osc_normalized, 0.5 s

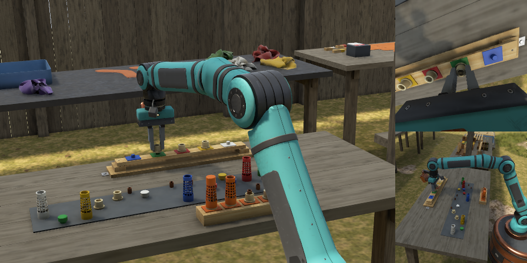R 883 229 71, 0 0 -100, 0 100 0, 21. Camera -786 497 634, 93 -22 -30, -24 -97 -3

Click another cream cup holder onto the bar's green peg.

[-0.006, -0.003, -0.067, 0.000, 0.000, 0.000, 1.00]
